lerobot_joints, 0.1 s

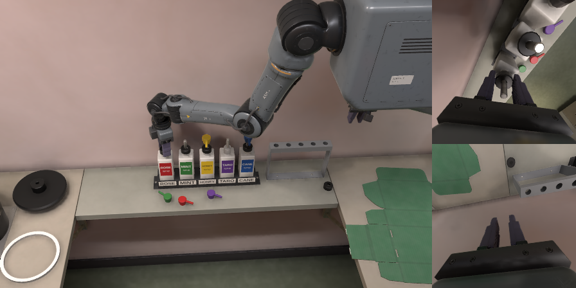R joints -5 26 -51 117 6 -85 50, 305 -82 304, 26 1 -96, 0 100 1, 24. L joints 8 10 54 66 3 -78 51, 301 613 190, 0 0 -100, -94 -33 0, 38. Torso joints 764. Base. Camera -850 507 1336, 71 -5 -70, -7 -100 1
{"right_j1.pos": -5.3, "right_j2.pos": 25.8, "right_j3.pos": -50.6, "right_j4.pos": 117.5, "right_j5.pos": 5.7, "right_j6.pos": -84.6, "right_j7.pos": 49.5, "right_grip.pos": 26, "left_j1.pos": 7.8, "left_j2.pos": 9.6, "left_j3.pos": 54.4, "left_j4.pos": 65.9, "left_j5.pos": 3.1, "left_j6.pos": -78.2, "left_j7.pos": 51.4, "left_grip.pos": 40, "t1.pos": 763.9, "forward.pos": 0.0, "left.pos": 0.0, "turn_left.pos": 0.0}

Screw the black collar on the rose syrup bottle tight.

{"right_j1.pos": -5.3, "right_j2.pos": 25.8, "right_j3.pos": -50.6, "right_j4.pos": 117.5, "right_j5.pos": 5.6, "right_j6.pos": -84.6, "right_j7.pos": 49.5, "right_grip.pos": 26, "left_j1.pos": 6.1, "left_j2.pos": 11.2, "left_j3.pos": 54.0, "left_j4.pos": 65.5, "left_j5.pos": -8.0, "left_j6.pos": -78.1, "left_j7.pos": 39.2, "left_grip.pos": 1, "t1.pos": 763.9, "forward.pos": 0.0, "left.pos": 0.2, "turn_left.pos": 0.0}
